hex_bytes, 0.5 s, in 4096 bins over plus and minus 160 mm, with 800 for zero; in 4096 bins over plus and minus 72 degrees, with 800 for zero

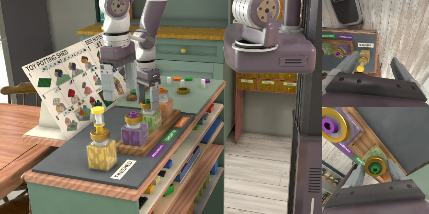R -68 546 1472, 0 100 1, -61 0 79, 68. L -123 380 1128, -1 100 0, -48 0 -88, 94. Base. Camera 1534, -2 36 93, 100 4 0

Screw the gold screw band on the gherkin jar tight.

8037F88068078044D146B800800800800800800000800800800
